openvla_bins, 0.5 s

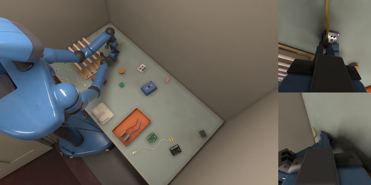R -208 -353 1711, 34 -50 80, -23 78 59, 0. L -236 -395 1697, -1 41 91, 83 52 -22, 13. Base. Camera 1416, 1 -43 -90

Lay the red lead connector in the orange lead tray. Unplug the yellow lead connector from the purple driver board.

128 128 128 128 128 128 0 128 127 127 121 124 130 0 128 128 128
